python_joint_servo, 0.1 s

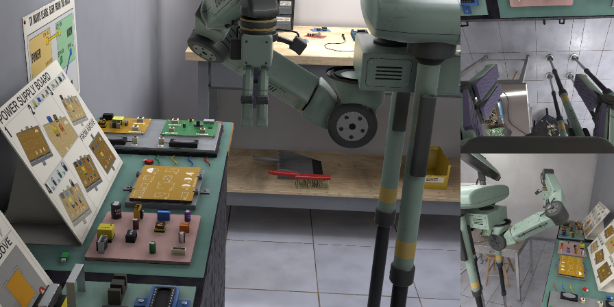R joints 4 116 -54 102 -53 115 -65, 429 306 280, -1 0 -100, 0 -100 0, 99. Torso joints 618. Base. Camera 375 1487 669, 8 -93 -37, -100 -9 2
arm.servo_j([0.067, 2.028, -0.941, 1.777, -0.919, 2.010, -1.127])
arm.gripper.move(0.099)
torso.move(0.618)
base.move(0.000, 0.000, 0.000)

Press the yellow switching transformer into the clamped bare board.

arm.servo_j([0.107, 1.999, -0.995, 1.719, -1.004, 2.011, -1.279])
arm.gripper.move(0.059)
